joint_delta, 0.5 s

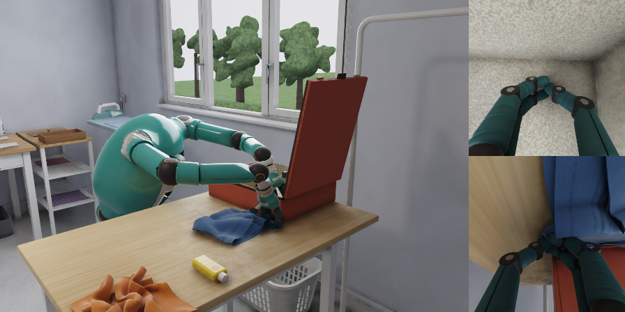R joints 94 66 -60 68 -80 70 52, 674 -276 23, 21 34 -92, -84 54 1, 0, tips 0 -3 144, 12 10 145, -12 6 147. L joints 110 20 -68 60 -119 63 -57, 682 -127 29, 46 -28 -84, -54 -84 -2, 0, tips 0 4 144, 12 -4 146, -12 -3 144. Torso joints 356. Base. Camera 909 -1606 624, -27 93 -25, 96 28 -1

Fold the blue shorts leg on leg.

R501497500492500501495500t500523485i500484492m500477488 L487486492478497484493500t500499499i500501500m500499502 T499 B500500500
